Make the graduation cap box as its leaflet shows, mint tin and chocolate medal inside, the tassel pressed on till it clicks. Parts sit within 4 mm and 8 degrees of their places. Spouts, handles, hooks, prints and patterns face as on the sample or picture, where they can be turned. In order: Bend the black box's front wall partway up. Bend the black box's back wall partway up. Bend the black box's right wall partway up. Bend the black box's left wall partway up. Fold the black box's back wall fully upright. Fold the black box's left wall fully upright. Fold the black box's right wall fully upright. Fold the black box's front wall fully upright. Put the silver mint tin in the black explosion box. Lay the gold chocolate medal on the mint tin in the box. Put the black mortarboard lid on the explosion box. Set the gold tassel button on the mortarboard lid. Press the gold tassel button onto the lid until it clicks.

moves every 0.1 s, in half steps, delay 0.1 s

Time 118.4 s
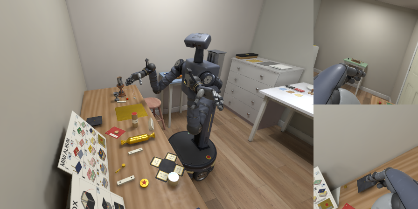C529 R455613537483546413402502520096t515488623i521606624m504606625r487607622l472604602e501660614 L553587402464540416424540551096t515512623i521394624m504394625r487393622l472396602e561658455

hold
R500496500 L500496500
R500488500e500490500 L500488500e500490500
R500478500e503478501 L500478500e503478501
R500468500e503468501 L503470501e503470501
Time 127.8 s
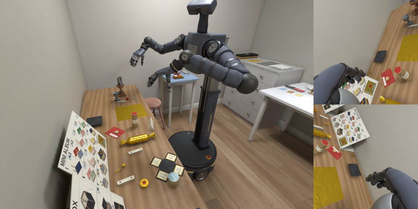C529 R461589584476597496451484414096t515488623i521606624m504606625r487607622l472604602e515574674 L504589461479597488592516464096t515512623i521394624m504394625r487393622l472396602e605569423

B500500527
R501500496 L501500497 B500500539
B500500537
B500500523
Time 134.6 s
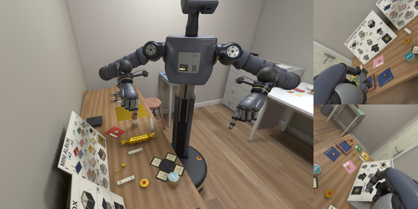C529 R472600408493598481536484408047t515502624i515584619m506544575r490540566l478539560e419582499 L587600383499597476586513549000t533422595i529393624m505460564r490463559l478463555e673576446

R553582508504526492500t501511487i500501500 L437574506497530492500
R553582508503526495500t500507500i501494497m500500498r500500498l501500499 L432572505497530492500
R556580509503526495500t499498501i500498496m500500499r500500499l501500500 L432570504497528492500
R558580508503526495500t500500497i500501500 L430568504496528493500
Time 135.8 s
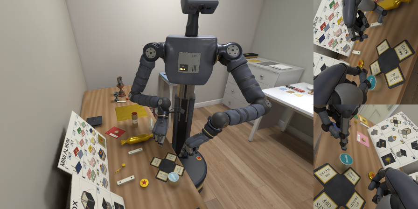C529 R511657415498600492474492404030t516516607i516578608m506544574r490540566l479539560e467626503 L539651384500595469598494481000t533422595i529393624m505460564r490463559l478463555e630605428

R537574509502522499500e556516509 L454572496497524492500
R523562507502518499500 L469562495496520493500
R513542506502512499500 L482540497496514495500
R503518503 L493516498
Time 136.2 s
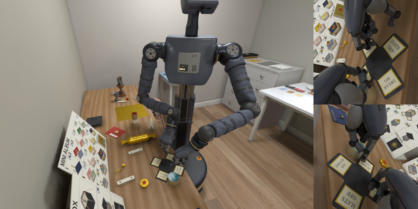C529 R518672417497600495460494409030t516516607i516578608m506544574r490540566l479539560e477628504 L530666383501594467593487465000t533422595i529393624m505460564r490463559l478463555e619607426

hold
hold
hold
R499508503 L499522503
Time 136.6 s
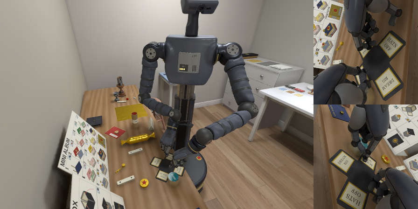C529 R518674417497600495459494409030t516516607i516578608m506544574r490540566l479539560e477628505 L530667383500594466592487463000t533422595i529393624m505460564r490463559l478463555e618607426

R499516504 L497544503
R499514503 L497540503
L498526501
L502514499i500497498
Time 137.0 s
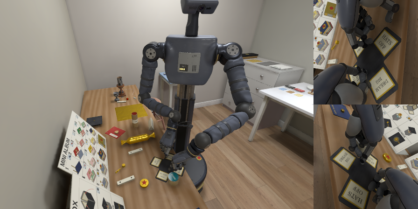C529 R518676417497600495459494409030t516516607i516578608m506544574r490540566l479539560e477628505 L529673383499594466592487463000t533422595i529393624m505460564r490463559l478463555e616609427

R500500500 Li500497498
Li501496497
Li501496497
Li501496496
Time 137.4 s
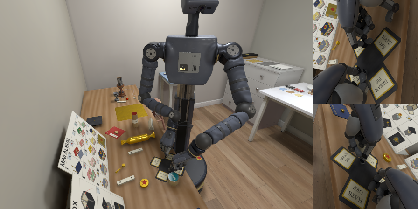C529 R518676418497600495459494409030t516516607i516578608m506544574r490540566l479539560e477628505 L529674383498594467592489463000t533422595i528393624m505460564r490463559l478463555e616609427

Li501495496
R499506498 Li501495495
R499518498 Li501495495
R499520498 Li502495496
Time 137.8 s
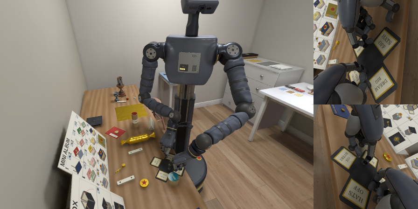C529 R518677418497600495459494409030t516516607i516578608m506544574r490540566l479539560e477628505 L529674383498594467592489463000t533422595i528390620m505460564r490463559l478463555e616609427

R499514496 Li501497498
R497508492 Li501498500
R495504491
R494502489 Li502499501
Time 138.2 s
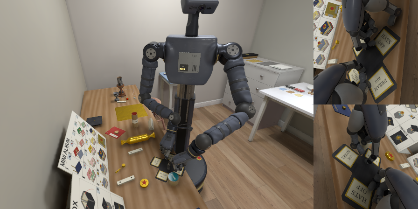C529 R518680416497600495459494409030t516516607i516578608m506544574r490540566l479539560e478629505 L529674383499594467592488463000t533422595i528388618m505460564r490463559l478463555e616609427

R492502488 Li502499501
R494500489t500499500 L500506500i502500501
R496496493 Li502500501
R496492493 Li502500501
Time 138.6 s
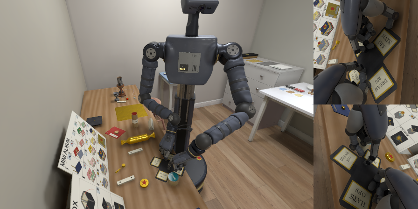C529 R517679415497600495459495409031t516515607i516578608m506544574r490540566l479539560e478629503 L529674383499594467592488463000t533422595i529389620m505460564r490463559l478463555e616609427

R496486493
R495480491t500501499 Li502498500
R494476487t500502499 Li502500501
R492470482e490498482 Li502501501
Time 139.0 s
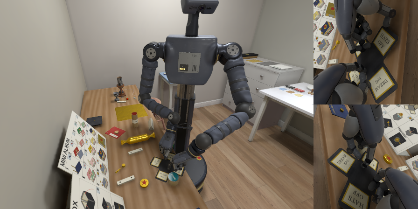C529 R516676414497600495459495409032t516514608i516578608m506544574r490540566l479539560e477628503 L529674383499594467592488464000t533422595i529389621m505460564r490463559l478463555e616609427

R487464473t500503499
R482462464 Li502500500
R479466456t500504499 Li502500500
R485474467500500500500t500503499
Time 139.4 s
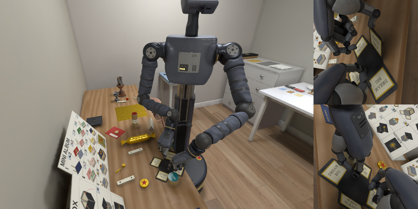C529 R514668409498600495459495409031t516515607i516578608m506544574r490540566l479539560e476628499 L529673383499594466592488464000t533422595i528389621m505460564r490463559l478463555e616609427

R494482489 L501510502i503500500
R502486506
Rt500499500
Li502501500
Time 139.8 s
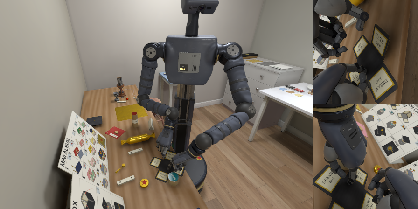C529 R513664407498600495459495409029t516517606i516578608m506544574r490540566l479539560e476628496 L529674383498594467592489464000t533422595i529389621m505460564r490463559l478463555e616609427

Rt500498501
Li502500499
Li502501500
L503508501
L503500501
